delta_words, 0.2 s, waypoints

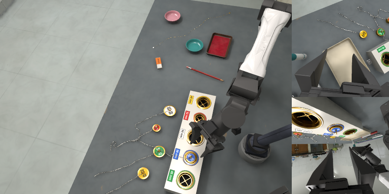R 105 770 261, -69 59 -42, 52 -1 -85, 50. L -98 780 48, -38 80 46, 82 6 57, 75. Camera 891, -7 86 51, 100 8 0

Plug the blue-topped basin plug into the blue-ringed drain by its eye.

R right 4 up 4 away 5 tipaway 1 tipright 1 L right 0
